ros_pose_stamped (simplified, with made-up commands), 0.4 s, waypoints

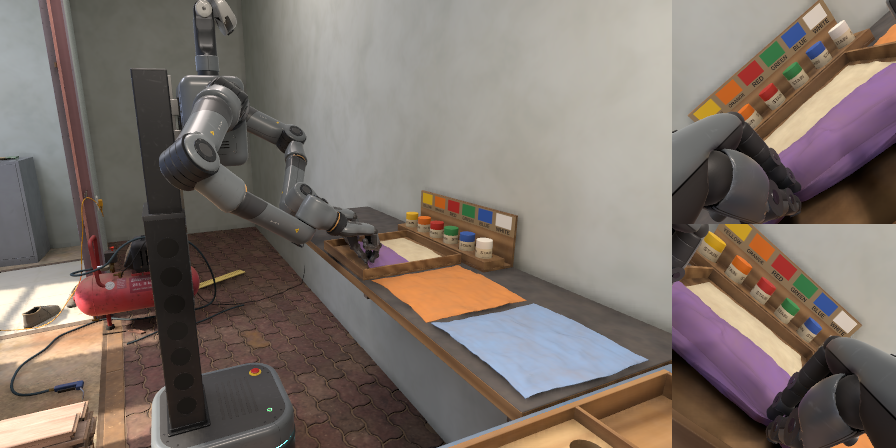R 403 -351 837, 32 -3 -95, 95 -2 32, 0, tips 16 37 125, 24 51 125, 6 50 125, -14 43 56. L 433 -178 834, 32 -4 -95, -93 16 -33, 0, tips 16 -39 125, 24 -51 125, 6 -51 124, -14 -43 56. Base. Camera -104 -1340 1218, 37 90 -25, 92 -39 -1
right_pose: {position: {x: 0.4028, y: -0.3506, z: 0.8368}, orientation: {x: 0.706, y: 0.689, z: 0.105, w: 0.124}}
right_gripper: {position: 0.0000}
right_thumb: {thumb_x: 0.0161, thumb_y: 0.0367, thumb_z: 0.1247}
right_index: {index_x: 0.0238, index_y: 0.0508, index_z: 0.1250}
right_middle: {middle_x: 0.0056, middle_y: 0.0499, middle_z: 0.1247}
right_ring: {ring_x: -0.0135, ring_y: 0.0426, ring_z: 0.0562}
left_pose: {position: {x: 0.4334, y: -0.1778, z: 0.8341}, orientation: {x: -0.638, y: 0.752, z: -0.123, w: 0.110}}
left_gripper: {position: 0.0000}
left_thumb: {thumb_x: 0.0163, thumb_y: -0.0391, thumb_z: 0.1248}
left_index: {index_x: 0.0238, index_y: -0.0513, index_z: 0.1251}
left_middle: {middle_x: 0.0056, middle_y: -0.0507, middle_z: 0.1242}
left_ring: {ring_x: -0.0136, ring_y: -0.0432, ring_z: 0.0561}
base: {forward: 0.0000, left: 0.0000, turn_left: 0.000}

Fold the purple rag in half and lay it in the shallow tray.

right_pose: {position: {x: 0.4020, y: -0.3507, z: 0.8361}, orientation: {x: 0.706, y: 0.689, z: 0.105, w: 0.124}}
right_gripper: {position: 0.0243}
right_thumb: {thumb_x: 0.0170, thumb_y: 0.0269, thumb_z: 0.1235}
right_index: {index_x: 0.0258, index_y: 0.0679, index_z: 0.1240}
right_middle: {middle_x: 0.0056, middle_y: 0.0670, middle_z: 0.1244}
right_ring: {ring_x: -0.0135, ring_y: 0.0402, ring_z: 0.0657}
left_pose: {position: {x: 0.4324, y: -0.1778, z: 0.8342}, orientation: {x: -0.638, y: 0.752, z: -0.123, w: 0.110}}
left_gripper: {position: 0.0244}
left_thumb: {thumb_x: 0.0170, thumb_y: -0.0260, thumb_z: 0.1234}
left_index: {index_x: 0.0251, index_y: -0.0686, index_z: 0.1250}
left_middle: {middle_x: 0.0056, middle_y: -0.0667, middle_z: 0.1244}
left_ring: {ring_x: -0.0135, ring_y: -0.0407, ring_z: 0.0646}
